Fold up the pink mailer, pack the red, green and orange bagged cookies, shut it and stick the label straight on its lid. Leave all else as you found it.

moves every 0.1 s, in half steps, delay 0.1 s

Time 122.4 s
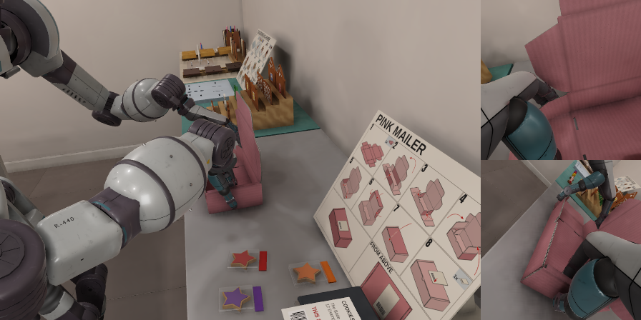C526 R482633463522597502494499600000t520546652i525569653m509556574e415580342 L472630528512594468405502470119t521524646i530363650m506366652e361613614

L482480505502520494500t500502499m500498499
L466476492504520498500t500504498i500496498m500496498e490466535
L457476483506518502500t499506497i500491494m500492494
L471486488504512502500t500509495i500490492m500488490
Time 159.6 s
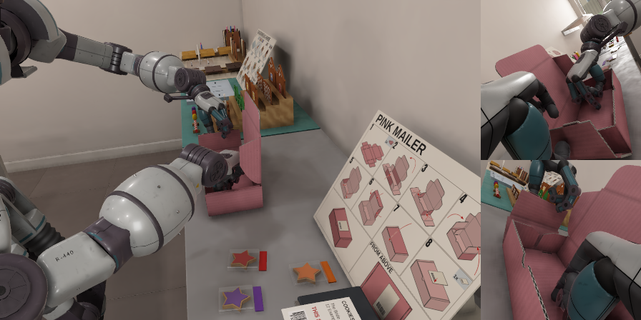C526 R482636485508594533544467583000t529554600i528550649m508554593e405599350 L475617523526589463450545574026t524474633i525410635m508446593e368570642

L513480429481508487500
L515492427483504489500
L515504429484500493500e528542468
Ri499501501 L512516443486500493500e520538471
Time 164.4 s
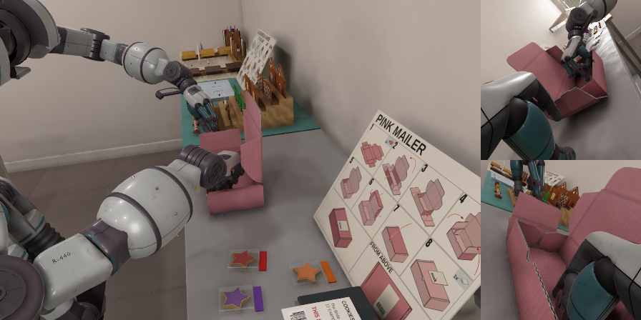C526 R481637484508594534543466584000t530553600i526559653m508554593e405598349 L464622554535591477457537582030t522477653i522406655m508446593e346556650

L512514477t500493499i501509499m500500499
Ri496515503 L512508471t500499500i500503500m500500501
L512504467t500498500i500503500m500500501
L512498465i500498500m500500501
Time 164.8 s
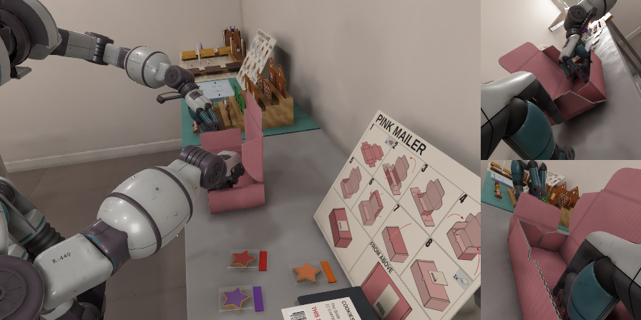C526 R481637484509594534543466583000t529554600i526561654m508554593e405598349 L466624548535591477457537582025t521474653i522411655m509446593e350560649

L513494461
L515492459i500499500e529514490
Ri496512502 L513492455
R502532502i497509502 L513490453
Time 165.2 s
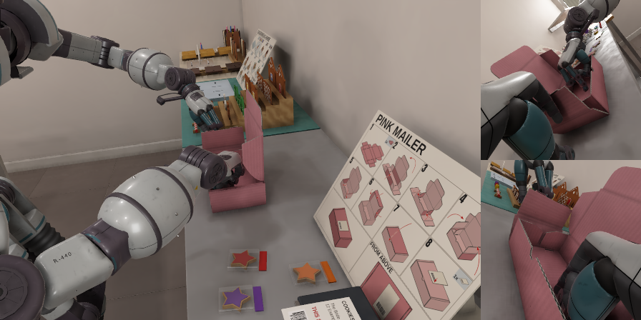C526 R481637485509594534543466583000t529555600i525567655m508554593e405598350 L468621538536591477457537582025t521474653i522411655m509446593e357564646

R502534500i497507501 L511492449
Ri497506501 L516490445
Ri499497499 L516494445
Ri500490498 L515500449i499498500
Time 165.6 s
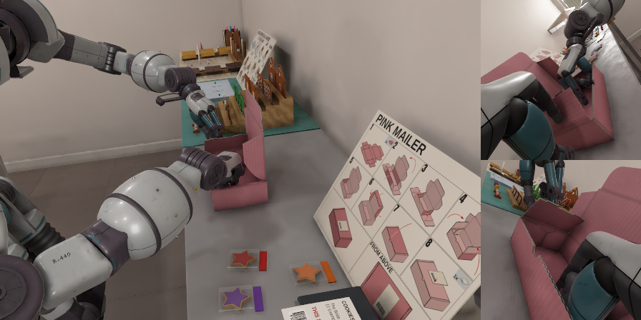C526 R481637484509593535543465583000t529555600i523575657m508554593e404599349 L471619526535591477457537582025t521474653i522412655m509446593e364572642

R502534502i500489498 L513508457
R500536500i501489497 L512516465
Ri501489497 L512522475502502500500i499497500
L509526485506506502500
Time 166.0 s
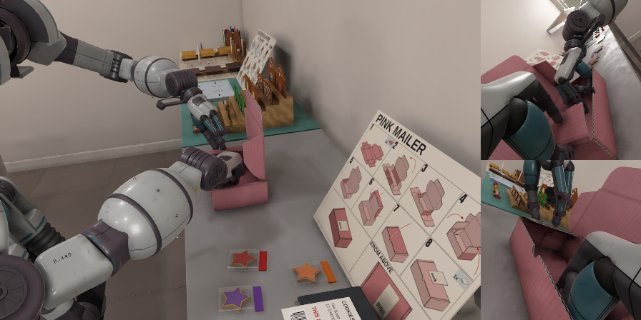C526 R482637485510593535543464583000t529555600i524571657m508554593e404599350 L472621519535591477457537582025t521474653i522411655m509446593e368577638

Ri501489497 L509528491510510505500
Ri501489497 L508530495514512507500
Ri501487496 L510528495519514509500t501498500
Ri502486496 L511528493523514512500t501494499i500504499m500500499
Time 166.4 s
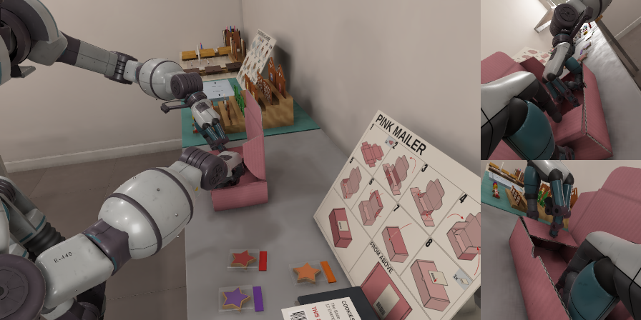C526 R482637485510593535543464583000t529555600i524570656m508554593e404599350 L473626518531593482463529588028t521476653i522408655m509446593e373578636

Ri502484495 L511520493521510509500t501493499i501506499m500500496
Ri502486496 L506512496t501492499
Ri502485496 Lt501492499i500504500m500500496
Ri502484495 Lt501491499i500504500m500500496
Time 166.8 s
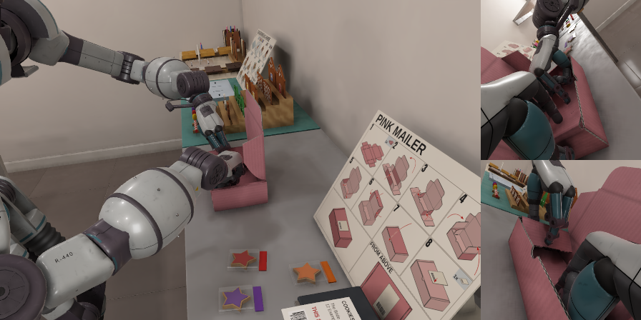C526 R482637486510593535543464583000t529555600i524569656m508554593e404599350 L474629517525596491467517593025t521475653i522412654m509446590e381578633

Ri502483495 Lt501491499i500505500m500500496
Ri503480494 Lt502490499i501505499m500500496
Ri503479493 Lt501492499i500503499m500500496
Ri504478493 Lt501494499i500501499m500500496
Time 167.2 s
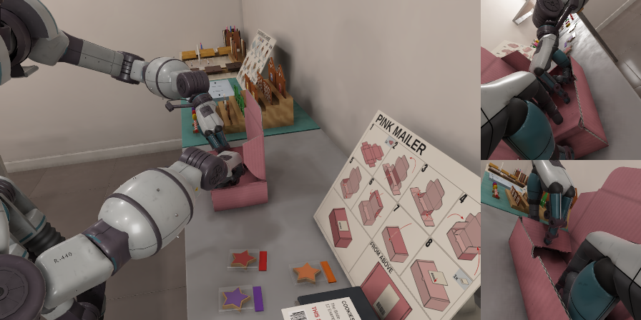C526 R482637485510593535543464583000t529555600i524569656m508554593e404599350 L474629518525596491467517593024t521474653i522414654m509446585e381578633

Ri504477492 Lt501496499i499498500m500499497
Ri504476491 Lt501497500m500499500
Ri505473489 Lt501497500m500500502
Ri501478490 Lt500496500i500501500
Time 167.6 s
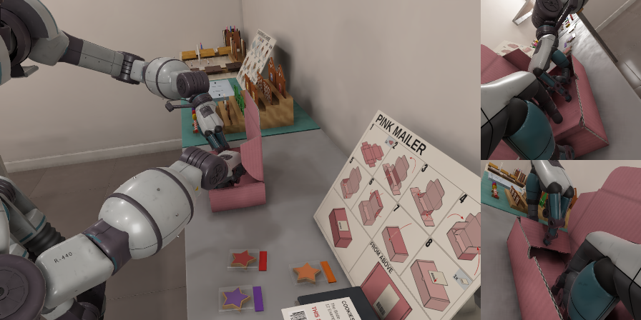C526 R483637485510593535544464583000t529554600i533559654m508554593e404599350 L474629517525596491467517593025t522474653i522411654m509445582e381579633

Lt500495499
R502538494 Li500503500
R505538492 Lt500497500i500502500
R503538492i503489495 Lt500498500m500500501
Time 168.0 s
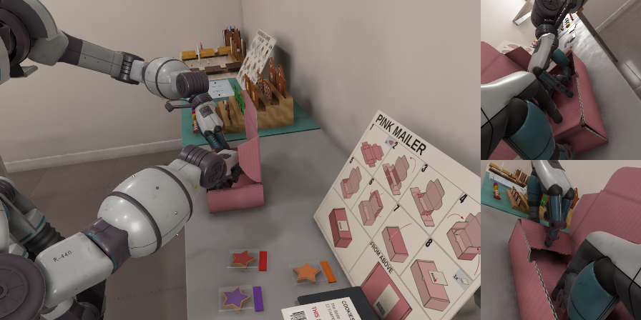C526 R481636485509593534544465583000t529554600i527552650m508554593e405599350 L473629517525596491467517593023t521472653i522411654m509445583e381579633

R500536494i502491496 Lt500499500
Ri502492496 Li500500501m500500502
Ri501493497 Lt500499500i500499500m500500503
Rt501502499i501494497 Lt500499500m500500504
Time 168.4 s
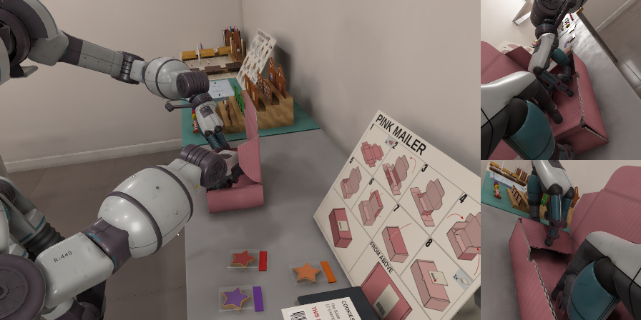C526 R481636485509594534544466583000t529552601i527552651m508554593e405599350 L474629517525596491467517593023t521472653i522411655m509445585e381579633

Rt501502499i502493496 L506504500500502500500i500501500
Ri501493497 L512512503510506503500t500495499i500505499
Ri500498499 L522522507520512507500
Ri499499500 L520526503523512510500t500495499i500505499
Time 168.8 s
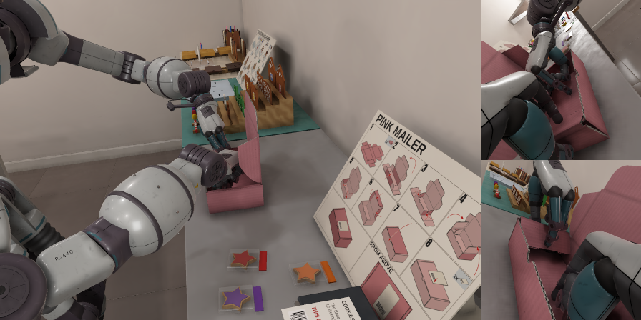C526 R481636485509594533544466583000t529553600i527551650m508554593e405599350 L475630518524597495470513594020t521470653i522413654m509445588e383578632

Ri499500500 L514526501522506507500
Rt500502499 L506524502514500505500e523498491
Rt500502499i500497499 L502522506i500502500
Ri499498499 L501524508496500500500t500499500
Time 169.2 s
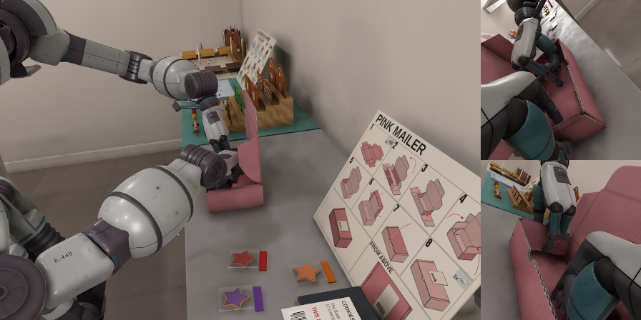C526 R481636485508594534544466583000t529552601i527553651m508554593e405599350 L476634518520598506473500596016t522467652i523415654m509445588e390578629

Ri499499500 L501532508490500497500t500499500m500501501
Ri498501500 L503532508490500497500t500498500i500503500
Rt500502499i498501500 L506502502502500502500t500497500i500504500
Rt500502500i499500499 Lt501495500i501504500m500502502
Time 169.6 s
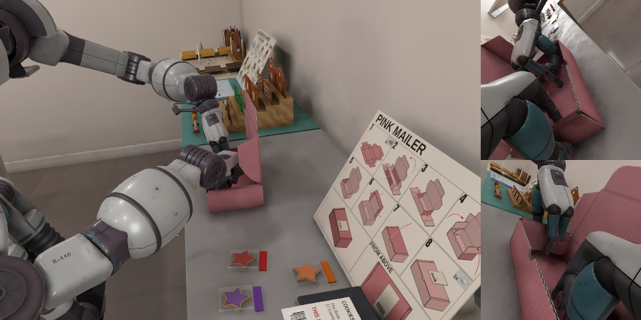C526 R481637484508594534544466583000t529552601i527555652m508554593e405599350 L476635518521598504474502596018t521468653i523416654m509444588e390579629

R506534500i498501500 Lt501492499i501506499
L504504502t501491499i501507499m500500499
Rt500502500i498503500 Lt501490498i501508498
Ri498503500 Lt501489497i501508498m500501498
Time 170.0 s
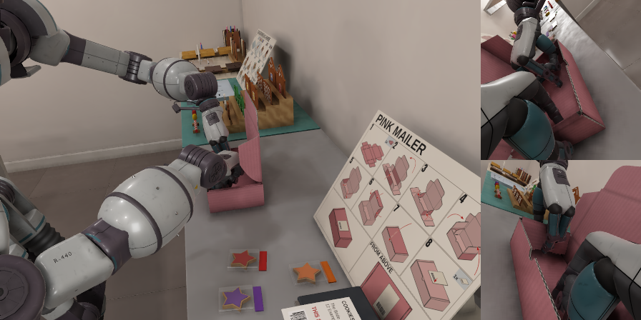C526 R481637485508594534543466583000t529551601i527555652m508554593e405599350 L476635518521598504474501596014t521466653i523419654m509445588e390578629

Ri498504500 Lt501487497i501508498
Ri497505501 Lt501486497i501508499m500501497
Rt500501500i497506501 L504516504492500499500t501485497
Ri497507501 L504532506484498497500t502484496i501507498
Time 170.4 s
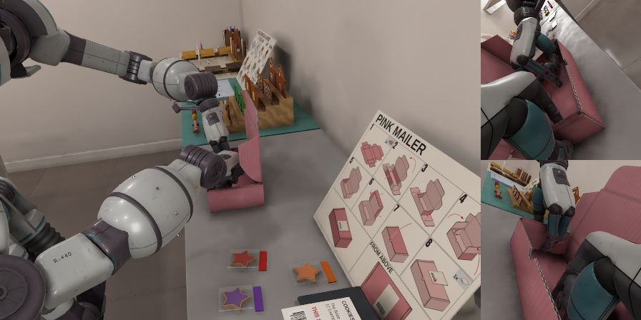C526 R481637484508594534543466583000t529551601i527555652m508554593e405599350 L476635518521598503474503596012t521466653i524424653m509444587e389578629

Ri497508501 L504538504486498499500t502483496i501506498m500501498
Ri496508501 L502536500i501508498
R508536503i497507501 L502534496498500502500i501507498
Ri497507501 L504528494498500502500t503480495i501507498
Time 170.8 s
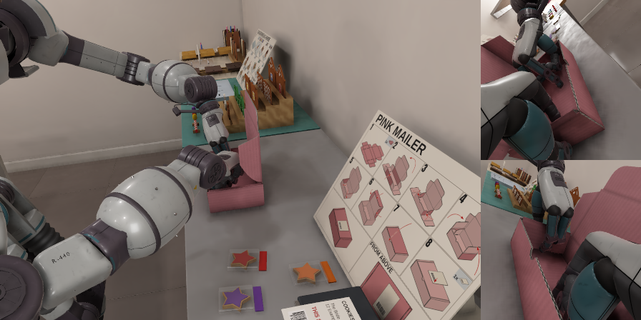C526 R481637484509594534543466583000t529551601i526556652m508554593e405598350 L476636518522597500473506596012t519467653i525429652m508441584e388579629

Ri497507501 L504520500t504479495m500503500
R506536502i497508501 L501512508490500501500t504478495i501506498
Ri496508501 L501502514486500499500t505477494
R506534502i496508501 L501494518482500497500t505476494i501508497m500502499
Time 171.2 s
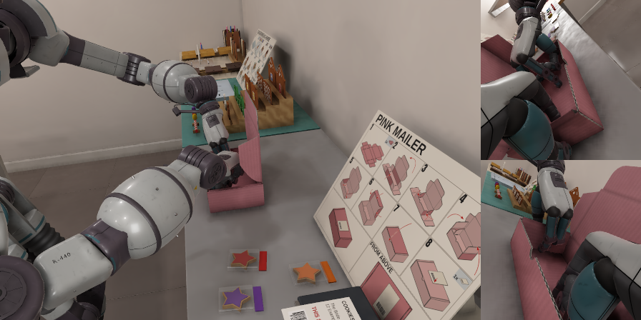C526 R481637484508594534543466583000t529551601i526556652m508554593e405599350 L476636518522598501473505596011t518467653i525430652m508441584e388580629

Ri496508501 L501492520474500494500t505476493i501509496m500502499
R506532500t501502500i496508501 L501490518466500492500t505475493i502510496
Rt501502499i496508501 L501490516466500492500t505473492m500502498
Rt501503498 L501492512470498494500t505471491m500502498
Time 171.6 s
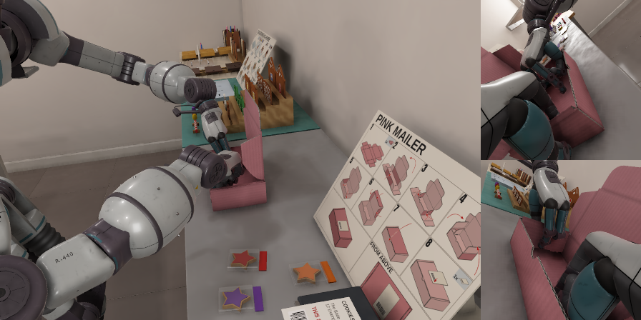C526 R481637485508594534543466583000t529553601i525562654m508554593e405599350 L476635520526596486474520595013t519469653i525431651m508439588e382579633

R504532494i496504500 L501494508478498497500t506469491i502510496m500501498
R504534494t500502499i497503500 Lt506468490i502511496
Ri497502500 Lt506467489i501512495
Ri497501499 Li501510496
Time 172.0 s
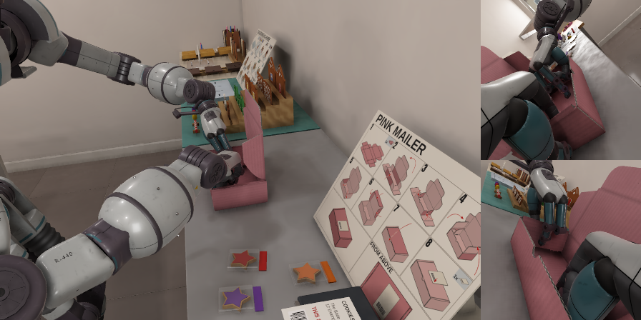C526 R481637485509594534543466583000t530555599i525564655m508554593e405599350 L476634521528594479474529592013t519468653i526432651m508436588e377579635

R502536496i498500499 Lt505470490m500503498
Li502511495
Lt504474492m500502499
Rt500499500i498500499 L504508494m501502499
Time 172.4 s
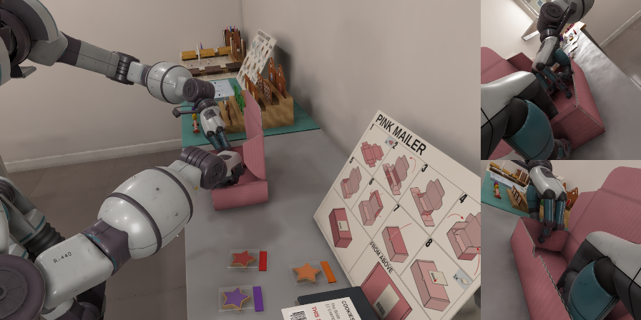C526 R481637485509593534543465583000t530556599i525564655m508554593e405599350 L475633521528593477474530592008t519463652i525432651m508438584e376579635

Ri498500499 Lt504475492i502511495
L505508492504500502500t504481495i501505498m500502499
L505510488516502505500t503486497i500501500m500502499e531492492
Ri498500499 L507512484524502508500t503490498i500499500m500502499
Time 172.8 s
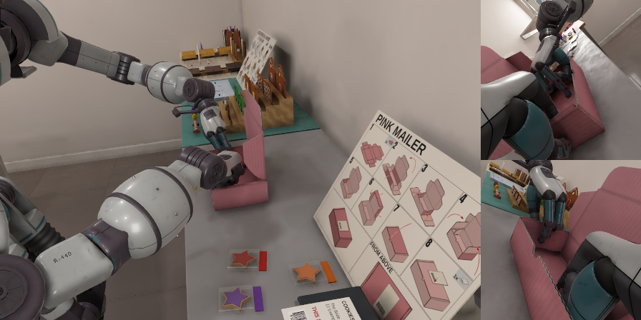C526 R481637485509593534543465583000t530555600i525563655m508554593e404599350 L475633521527594480474527593007t519463652i525431651m508440582e376579635

L507514484526500508500t502492499i499497501m500502499
L505516484526500508500t502494499m500502499
Ri498499499 L505516484525500510500t502495499i499498501m500502499
L507520486i500498500m500502499
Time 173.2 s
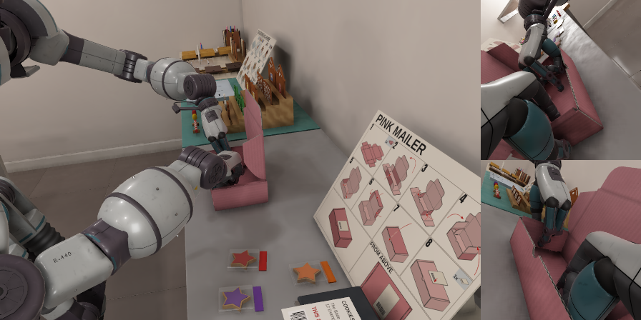C526 R481637485509593534543465583000t530554600i525563655m508554593e404599350 L475634521522597498473508596009t519464653i524427652m509442579e385577632

Rt500501500i498499499 L505526490500500500500t503495499
Ri498499499 L502528494490500497500t502493499
Ri498499499 L502532494488500499500t502491499i499498501
L503532490
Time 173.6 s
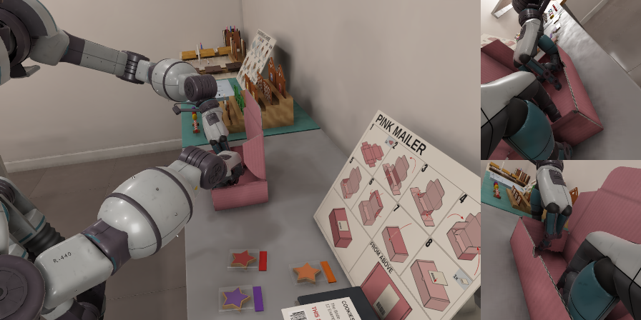C526 R481637485510593534543465583000t530555600i525564655m508554593e404599350 L476636519523597499473508596016t519470654i524425653m508443576e387578630

L503532486498502502500t503489498
L505530484500502502500
Ri499498499 L505522486500500502500
Rt501500500 L505520488
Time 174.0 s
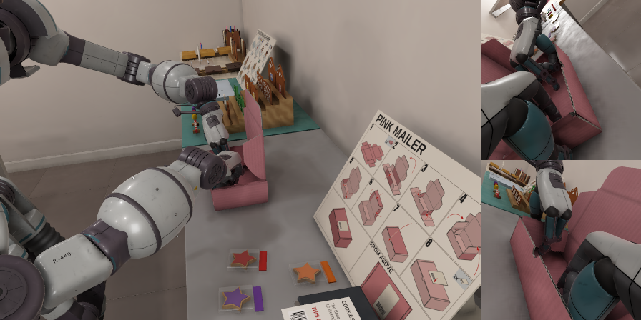C526 R481637485510593534543465583000t530555600i525564655m508554593e404599350 L476637518522598501473505596020t517474654i524423653m509444578e388579629

Ri499498498
Rt500499500 Li500499500
Rt499500500
hold
L505516492498502500500t505476496i501508498m500501502
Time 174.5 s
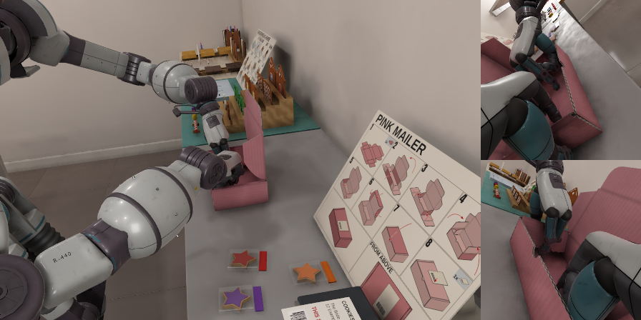C526 R481637485510593534543465583000t529554600i525563655m508554593e404599350 L476637518522598501473505596020t517474653i524423653m509444578e388579629

Ri499497498 L504512494500502502500t506466492i503517494
Rt500501500i499497498 L504508498498500502500t507463490i504521493
Rt501501500 L504504500492500499500i503517494m500501500
L502496504486502497500t507465490i501508497m500501499
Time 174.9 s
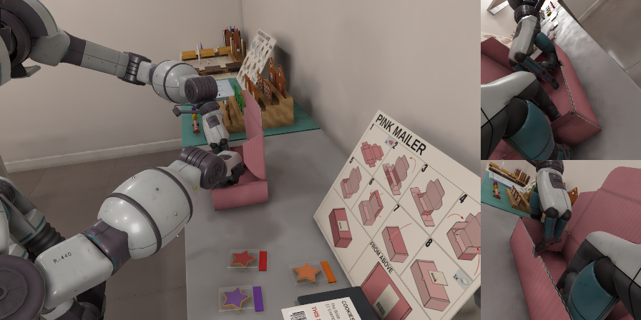C526 R481637485509593534544465583000t529555600i525563655m508554593e404599350 L476637519521598502473504596012t518471653i526434650m509443580e389579629

L501488510482502497500t507466490
L501484512474500496500t507465489m500502499
L501484512466500494500m500502499
L501486514466500492500t506466490i502510496m500502499
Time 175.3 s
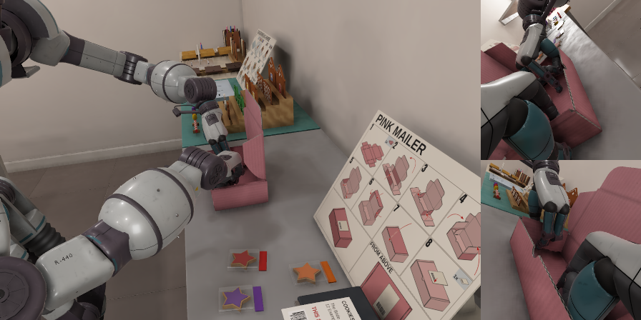C526 R482637485509593535543465583000t530555600i525563655m508554593e404599350 L476636519524597492474515595013t519471654i525434650m509440583e384579632

L501498510470500494500
L504504502478500497500t502474492i502512495m500502499
Lt503471491i503519492m500502499e488500505
Lt502471491
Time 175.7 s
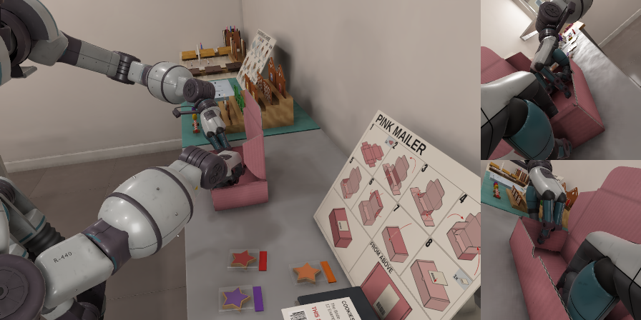C526 R482637485509593534543465583000t530555600i525562654m508554593e404599350 L475634521528593477474530592007t520464653i525432652m509441580e376579635

Ri499498499 Lm500502499
Lm500502499
Ri499499499
Lt502473491i503516493
L507506492504500502500t501479494i502511496
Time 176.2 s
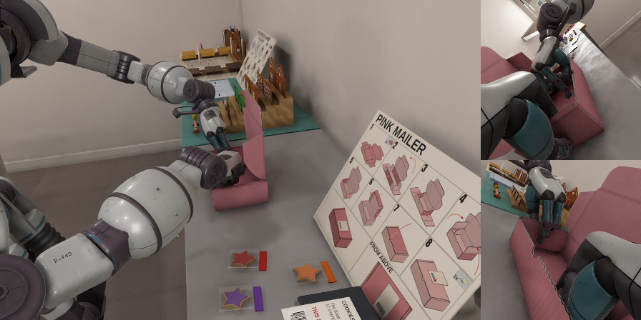C526 R482637485509593534543465583000t530555600i525562654m508554593e405599350 L475634521528593477474530592005t520463653i525432652m509443579e376578636

L507508488516500505500t500483496i501507498
L507510486524502508500t500487497i501504498
L507512486526502508500t500489498i500502499
L507514486528500508500t500490498i500501500
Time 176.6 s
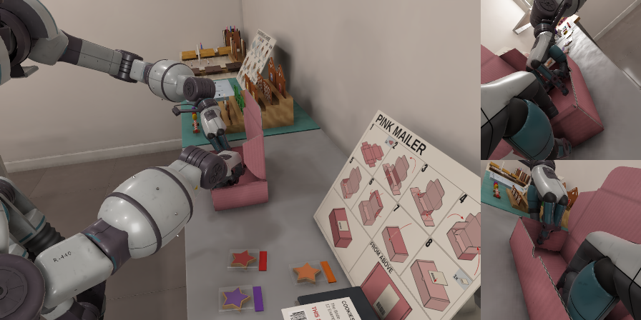C526 R482637485509593534543465583000t530555600i525562654m508554593e405599350 L475634521524596489474518595005t520464653i525432652m509444578e383577633

L507516486528500508500t499491498i500501500
L509520489t500492498
Ri498499499 L507526492498500500500i500501499
L506528494490500499500t501491498
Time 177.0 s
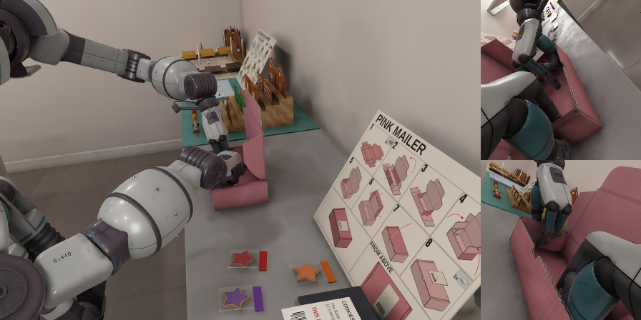C526 R482637485509593534543465583000t530555600i525563654m508554593e404599350 L476635520521598503473503596007t518465653i525431652m509444577e389577630

L504532494488500499500t504488498i499496501
L505534488
L505534480498502502500
L506534476500502502500
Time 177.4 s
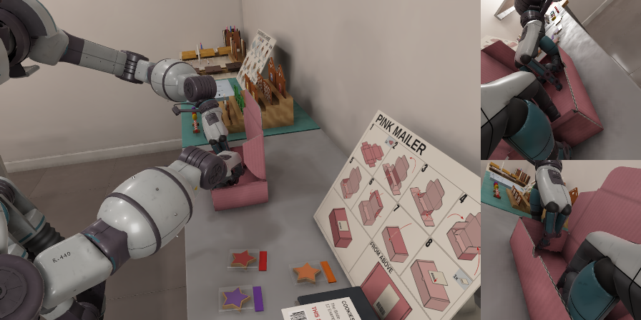C526 R481637485510593534543465583000t530555600i525563654m508554593e404599350 L476636519523597498473508596013t518469654i525429653m508443575e387578631

L505530478500502502500
L505526482500500502500
hold
L505520488
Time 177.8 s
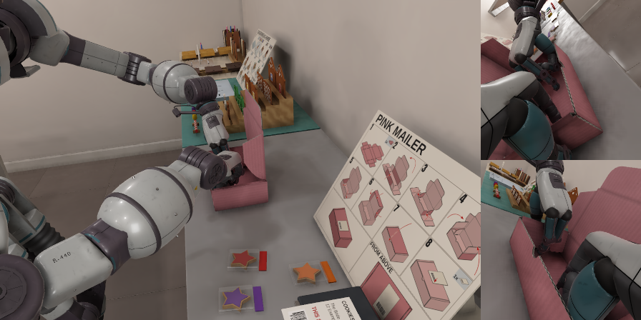C526 R481637485510593534543465583000t530555600i525563654m508554593e404599350 L476637518522598502472504596019t516475654i524428653m509444578e389579629

hold
L505520488496502502500
Ri499499499 L505516492t506471494i501508498m500501502
L504512498498502502500t507461490i503517494
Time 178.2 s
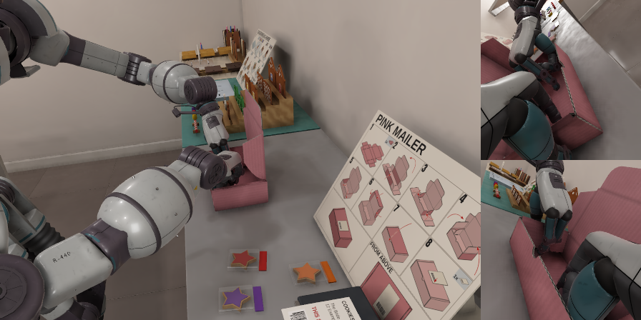C526 R481637485510593534543465583000t530555600i525563654m508554593e404599350 L476637518522598502472505596018t516475654i524428653m509444578e389579629

L504508502t508458488i504521492m500500501
L504504502492502499500t508460488i503514494
Ri499499499 L504498504486500499500m500501499
L501488510482500497500
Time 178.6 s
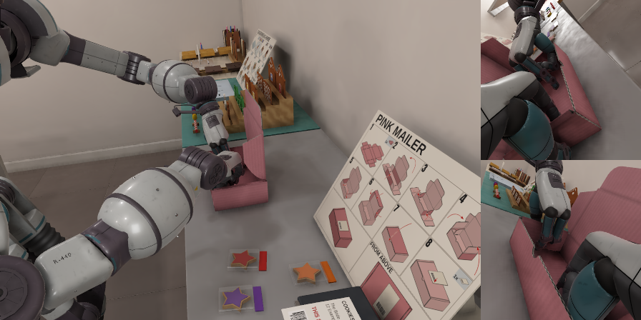C526 R481637485509593535543465583000t530555600i525563655m508554593e404599350 L476637519522597500473506596010t517470654i527437650m509441580e387578630

L501484512474502496500m500502499
L501484514464502494500m500502499
L501484514464500494500i501511495m500502499e450492525
Rt499500500 L501486512468500494500m500503499e459494519
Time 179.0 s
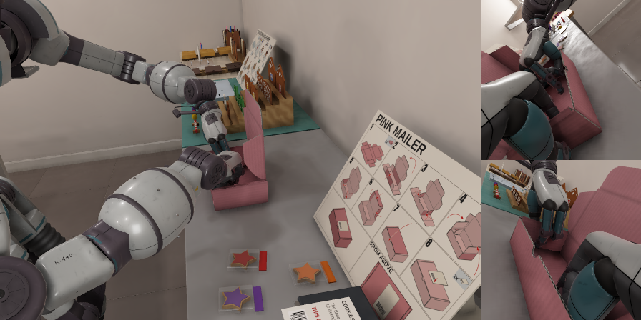C526 R481637485509593535543465583000t530555600i525564655m508554593e404599350 L476636519526596487474520595013t517471654i527437650m508438584e382578633

L503490510476500496500m500503499
Ri499498499 Lt504464489m500503500
R500538496 L502506496492500499500t504471490i503516492m500503500
Lm500503500
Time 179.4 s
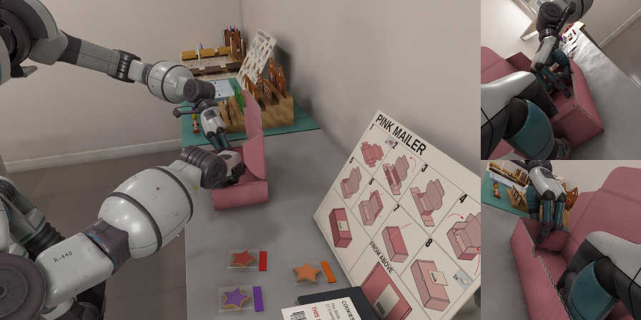C526 R482637485509593534543465583000t529555600i525563654m508554593e405599350 L476634521528593477475530592006t519464653i526435651m508440582e377577636

hold
Lm500502499
hold
L502504496488500499500
L502502498478500497500
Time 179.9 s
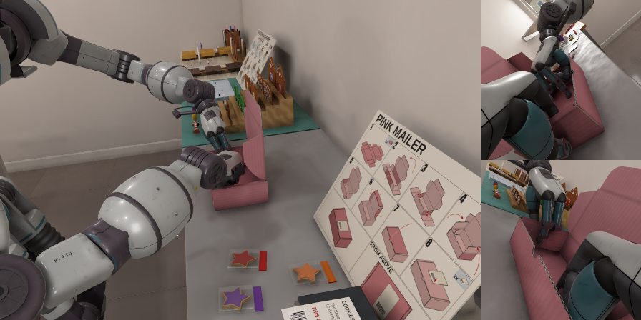C526 R482637485509593534543465583000t529555600i525563654m508554593e404599350 L476634521529593477474531592005t519464653i527435651m508441580e376577636

Rt501500500 L502500498470502494500t503471491m500502499
R500536496 L502498498470502492500
Ri499499499 L502498498478500493500
Ri499499499 L504498494488500497500
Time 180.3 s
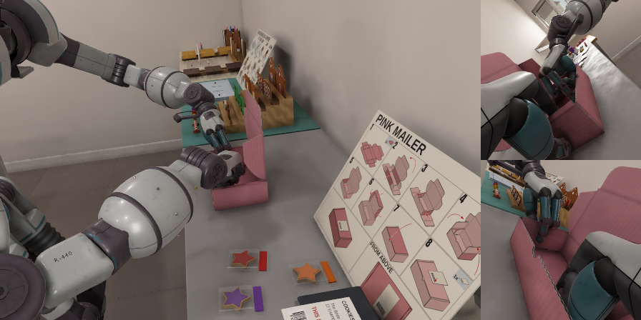C526 R482637485509593534543465583000t530554600i525563654m508554593e404599350 L475634522532587462476546585005t518463653i527433652m508443579e369582636

Ri499499499 Lt504473491i502519490m500501499
Ri499499499
hold
hold
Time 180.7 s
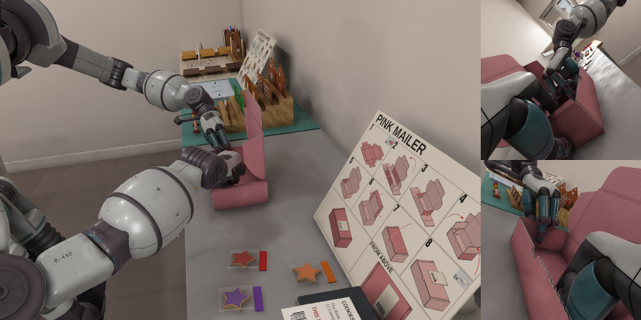C526 R482637485509593534543465583000t530554600i525562654m508554593e405599350 L476634522533585459476550583003t519463653i532434652m508444578e367584635

Rt500501500i499500499 L500500494512500503500
L502504496528496508500t502477493i495512494
L502506496533498510500t502481495i495511495
Ri499500499 L502508498531500510500t501484495i496510495
